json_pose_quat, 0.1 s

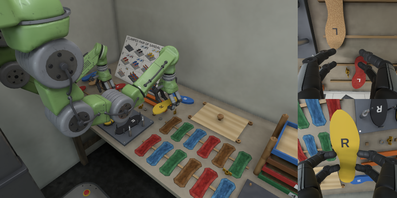R 541 -201 124, 0 0 -100, 12 99 0, 42, tips 18 -30 130, 18 28 130, -18 25 130, -18 -26 130. L 473 201 59, 0 0 -100, 1 100 0, 55, tips 19 35 146, 18 -35 146, -18 -36 146, -18 36 146. Base. Camera -74 -647 709, 59 55 -59, 67 -74 -1
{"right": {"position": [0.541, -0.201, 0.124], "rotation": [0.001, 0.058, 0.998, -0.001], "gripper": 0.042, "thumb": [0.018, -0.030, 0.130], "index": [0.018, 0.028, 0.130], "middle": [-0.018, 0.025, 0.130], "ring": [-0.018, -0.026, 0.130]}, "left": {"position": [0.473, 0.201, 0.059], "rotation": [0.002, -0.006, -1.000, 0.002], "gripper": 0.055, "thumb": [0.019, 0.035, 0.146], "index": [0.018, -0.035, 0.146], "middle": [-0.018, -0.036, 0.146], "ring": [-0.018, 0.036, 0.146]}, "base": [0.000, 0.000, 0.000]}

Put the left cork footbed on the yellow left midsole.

{"right": {"position": [0.523, -0.186, 0.120], "rotation": [0.000, 0.010, 1.000, -0.001], "gripper": 0.027, "thumb": [0.018, -0.025, 0.128], "index": [0.018, 0.021, 0.127], "middle": [-0.018, 0.019, 0.128], "ring": [-0.018, -0.018, 0.128]}, "left": {"position": [0.438, 0.190, 0.053], "thumb": [0.019, 0.036, 0.146], "index": [0.018, -0.036, 0.146], "middle": [-0.018, -0.037, 0.146], "ring": [-0.018, 0.037, 0.146]}}
